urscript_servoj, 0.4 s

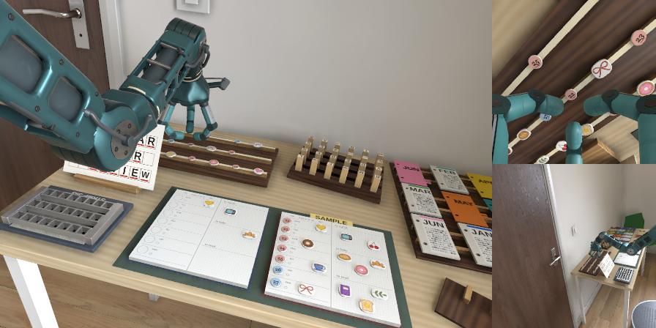R joints 8 34 81 14 -78 159, 614 -52 48, -1 0 -100, -97 -24 1, 26, tips 0 -22 136, 18 11 137, -18 11 137. Torso joints 591. Base. Camera -62 -282 410, 85 11 -51, 18 -98 8
servoj([0.1454, 0.5942, 1.4068, 0.2482, -1.3553, 2.7797])
rq_move(210)
set_thumb([0.000, -0.022, 0.136])
set_index([0.018, 0.011, 0.137])
set_middle([-0.018, 0.011, 0.137])
set_torso([0.591])
set_base([0.000, 0.000, 0.0000])

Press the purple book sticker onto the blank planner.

servoj([-0.0057, 0.7576, 1.0751, 0.1899, -1.1613, 2.8558])
